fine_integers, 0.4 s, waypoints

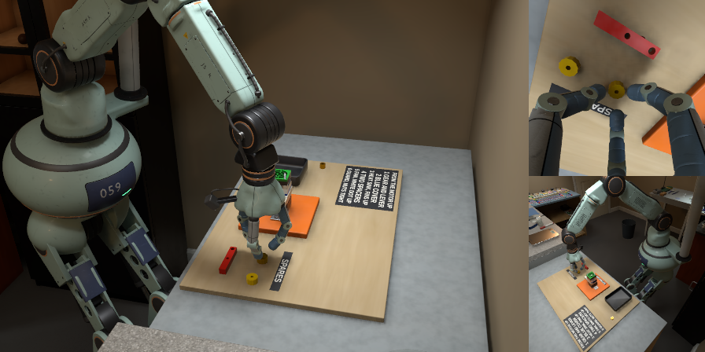R 527 -11 50, 0 0 -100, -38 92 0, 28, tips 0 -23 147, 19 11 147, -18 11 146. Base. Camera 1110 -698 717, -56 67 -49, 78 63 -3
52652,-1108,5041,6082,-30804,5,2783,0,-2260,14717,1900,1073,14691,-1847,1066,14628,0,0,0

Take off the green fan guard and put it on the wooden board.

52621,-1107,5302,6080,-30788,-2,3977,0,-3043,14923,2646,1503,14892,-2599,1545,14930,-7,5,0
